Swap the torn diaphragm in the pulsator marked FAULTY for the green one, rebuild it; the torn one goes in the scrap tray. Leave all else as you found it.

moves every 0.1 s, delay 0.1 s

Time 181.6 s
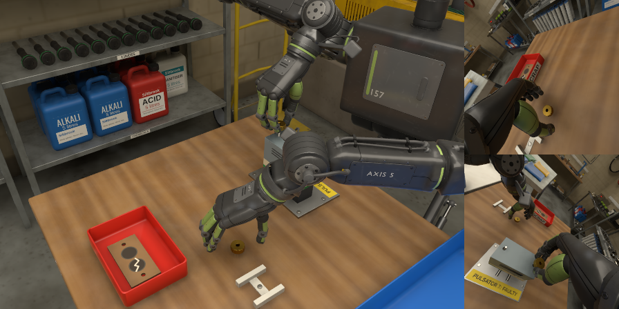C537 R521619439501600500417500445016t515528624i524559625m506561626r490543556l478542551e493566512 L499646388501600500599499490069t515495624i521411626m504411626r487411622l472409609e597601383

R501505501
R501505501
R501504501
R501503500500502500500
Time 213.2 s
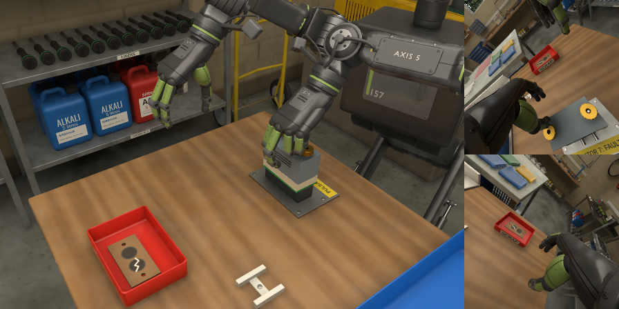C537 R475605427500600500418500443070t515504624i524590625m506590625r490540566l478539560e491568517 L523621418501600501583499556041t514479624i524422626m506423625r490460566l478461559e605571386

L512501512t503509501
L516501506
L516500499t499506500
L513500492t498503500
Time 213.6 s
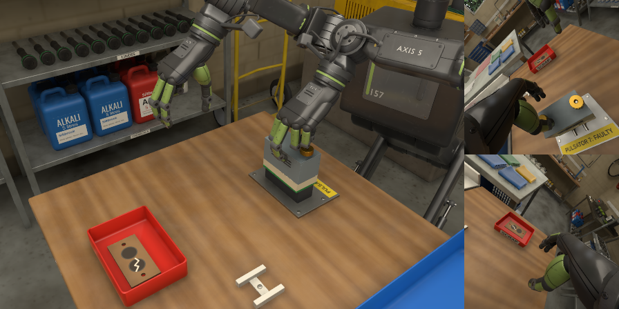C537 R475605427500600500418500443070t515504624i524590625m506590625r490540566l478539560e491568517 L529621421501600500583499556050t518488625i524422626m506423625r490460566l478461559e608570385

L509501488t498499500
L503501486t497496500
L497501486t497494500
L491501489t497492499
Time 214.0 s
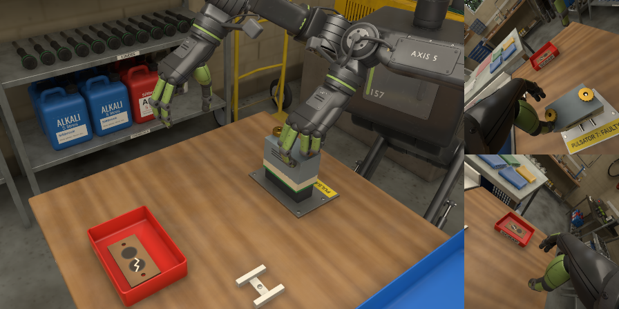C537 R476605427500600500418500443070t515504624i524590625m506590625r490540566l478539560e491568517 L530621416501600501583499556054t515491625i524422626m506423625r490460566l478461559e612571382

L486500493t499490499
L485500500t502489499
L486500507t505490500
L490500513t506493500
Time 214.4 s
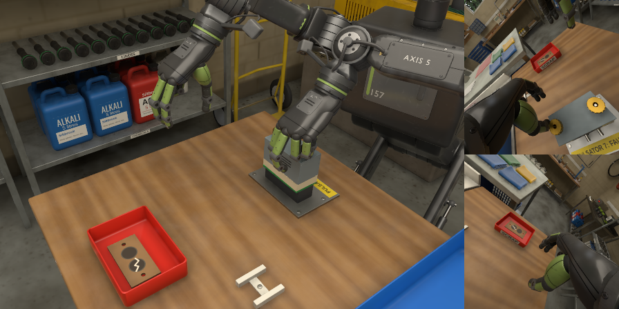C537 R475605427500600500418500443070t515504624i524590625m506590625r490540566l478539560e491568517 L524621414501600501583499556043t511480623i524422626m506423625r490460566l478461559e608572384

L496501517t506498500
L503501515t502502500e496493506
L509500512t501505501
L513500507t499506501
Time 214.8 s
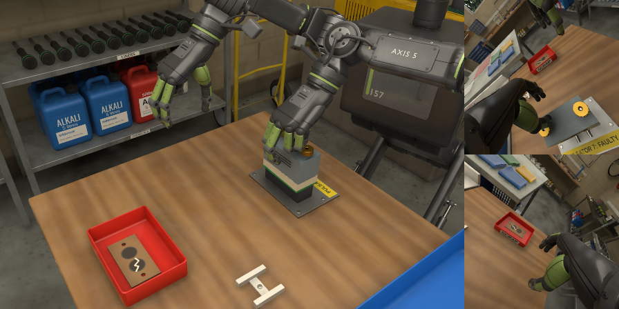C537 R475605427500600500418500443070t515504624i524590625m506590625r490540566l478539560e491568517 L525621421501600500583499556040t517477623i524422626m506423625r490460566l478461559e605570386

L516501502500499500500t498508501
L517501493500494500500t496508501
L514501487500490500500t495507500
L509501482499488500500t492504500
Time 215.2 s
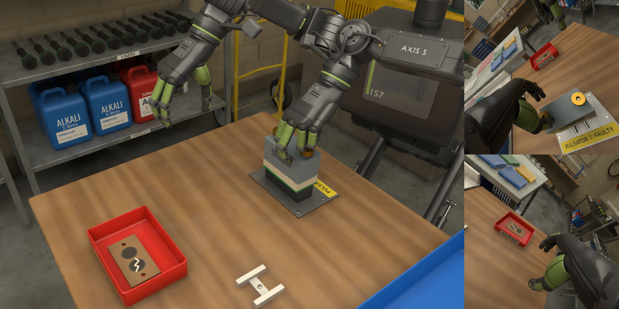C537 R475605427500600500418500443070t515504624i524590625m506590625r490540566l478539560e491568517 L530621419501600500578499563050t519487625i524422626m506423625r490460566l478461559e609569385

L503501481499487500500
L496501483500487500500t494496500
L491500487500487500500t497493499
L488500494500487500500t500491499
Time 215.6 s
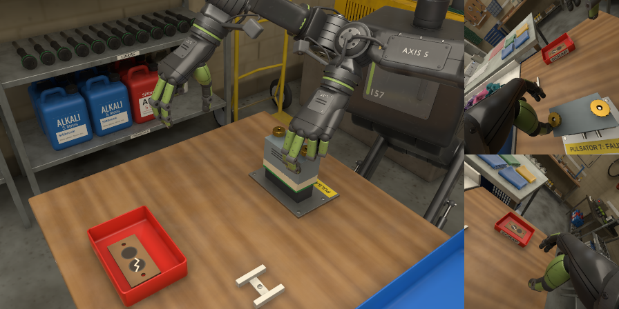C537 R476605427500600500418500443070t515504624i524590625m506590625r490540566l478539560e491568517 L530621412501600500564499577054t509491624i524422626m506423625r490460566l478461559e608569386

L488500502500487500500t504490500
L492500509500487500500t507493500
L496501513500487500500t511497501
L503501515500487500500t510503501e487492515
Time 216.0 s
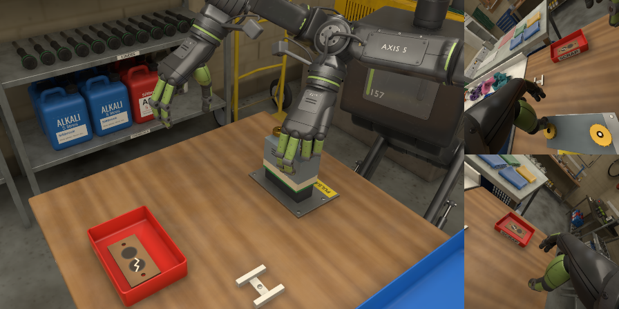C537 R475605427500600500418500443070t515504624i524590625m506590625r490540566l478539560e491568517 L526621414501600500549499587038t511475623i524422626m506423625r490460566l478461559e600568391

L510501514500487500500t508507502
L516501510500487500500t504510502
L519501505500488499500t500511501
L517501504500492499500t496510501
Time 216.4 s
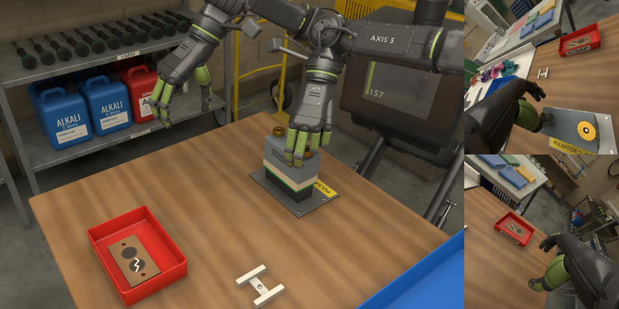C537 R475605427500600500418500443070t515504624i524590625m506590625r490540566l478539560e491568517 L531621418501600500531499595044t523481624i524422626m506423625r490460566l478461559e599565394

L513500504t493507500
L507496504500500500500t494502500
L502492504t497498500
L499488504
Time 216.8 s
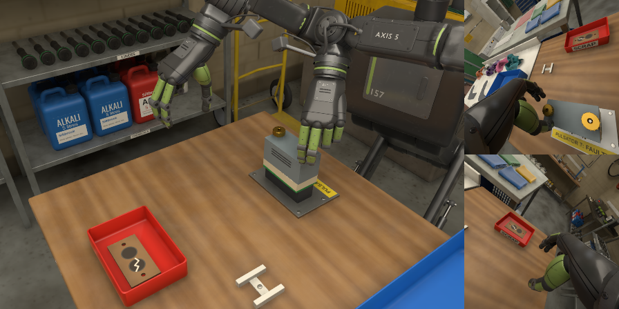C537 R475605427500600500418500443070t515504624i524590625m506590625r490540566l478539560e491568517 L534620420501600500529500596049t516487625i524422626m506423625r490460566l478461559e600564395

L498485505t499497500
L499487505
L500492503
L501496501
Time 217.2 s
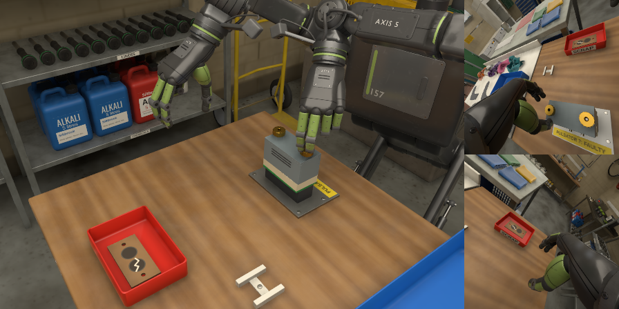C537 R475605427500600500418500443070t515504624i524590625m506590625r490540566l478539560e491568517 L534614422501600500529500596047t515484625i524422626m506423625r490460566l478461559e599562397

L501499500
hold
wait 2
L501509500t500495500i500505500m500505500
L501517500
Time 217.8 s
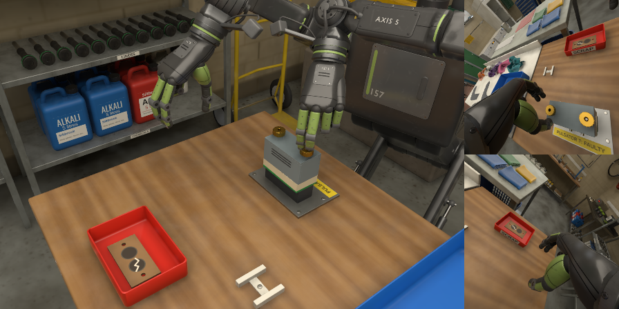C537 R475605427500600500418500443070t515504624i524590625m506590625r490540566l478539560e491568517 L534614422501600500529500596046t515484625i524423626m506423625r490460566l478461559e599562396

L501519500t500495500i500506500m500505500
L501516501t500495500i500506500m500505500
L501509501t500495500i500506500m500505500
L501503500t500495500i500506500m500505500
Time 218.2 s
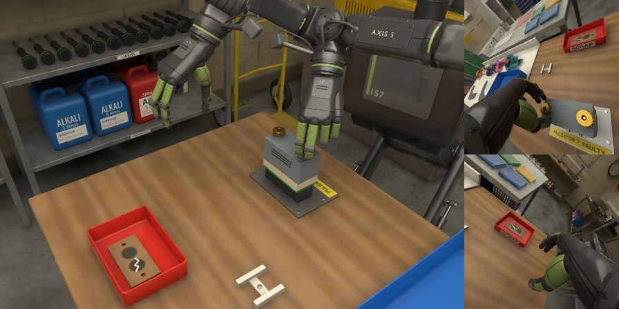C537 R475605427500600500418500443070t515504624i524590625m506590625r490540566l478539560e491568517 L534621422501600500529500596033t515478625i524430626m506430625r490460566l478461559e598565395

L501501500t500495500i500506500m500505500
Lt500495500i500506500m500505500
Lt500494500i500506500m500505500
Lt500495500i500506500m500502500
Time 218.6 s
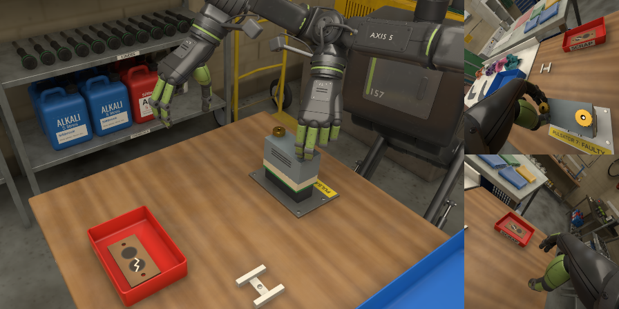C537 R475605427500600500418500443070t515504624i524590625m506590625r490540566l478539560e491568517 L534622422501600500529500596021t515472625i524437626m506435625r490460566l478461559e598565395

Lt500495498i499504499m500502499
Lt501485495i498508497m499507497r500500498l501500498
Lt503475491i498512495m499512495r500500497
Lt503473490i498514495m499513495l501499497
Li498514495m500513495r500500497
Lr500500497l501499498
Ll500500498
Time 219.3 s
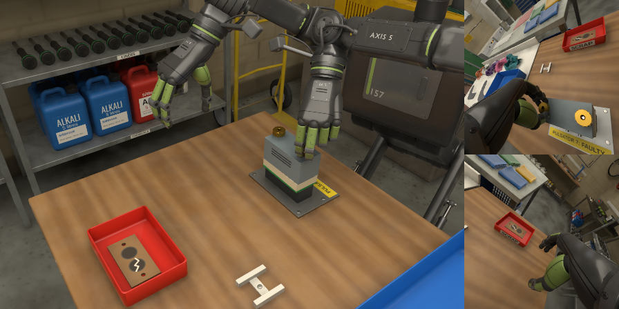C537 R475605427500600500418500443070t515504624i524590625m506590625r490540566l478539560e491568517 L534622422501600500529500596016t515469624i525439626m506437625r490460562l479460556e598565395

L501500500500501500500m499513494r500500497l500500498
L501500500500508500500e507498496
L501500500500517501500t502474490r500499497l500499498
L501500500500526501500
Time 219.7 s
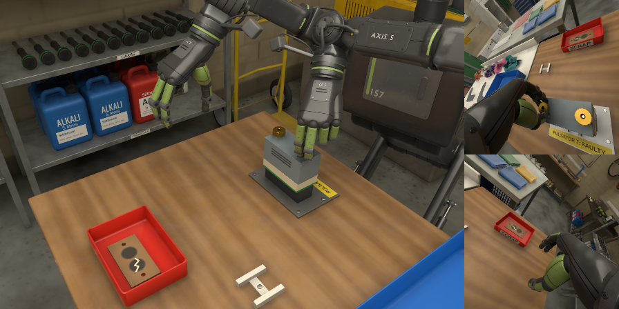C537 R475605427500600500418500443070t515504624i524590625m506590625r490540566l478539560e491568517 L534622422501600500537500593016t516469624i525439626m505437625r490460559l479460554e600565393

L501500499500533500500
L501500499500536500500i497514495r500499498l500499498
L501499499500536501500e526512477
L501500499501535501500
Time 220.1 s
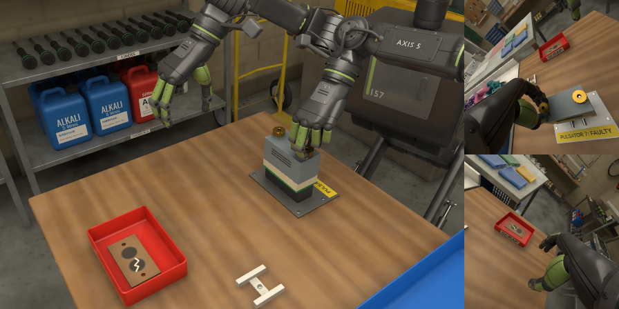C537 R475605427500600500418500443070t515504624i524590625m506590625r490540566l478539560e491568517 L534622422501600500577499564016t517469624i524440626m505438625r490458557l478459552e610570384

L501500499501535501500m500511495r500498499
L501499499500536501500
L500500499500535501500t498473490
L500500499500529500500
